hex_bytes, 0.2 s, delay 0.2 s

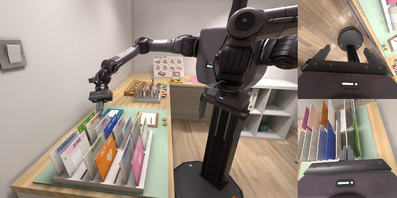R -237 346 670, 5 70 -72, -97 19 11, 1. L 227 244 422, 6 98 17, -61 -10 78, 110. Base. Camera 465, 1 36 93, 100 -3 0

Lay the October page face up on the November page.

9677F468A800800800FF6800800800800800800000800800800
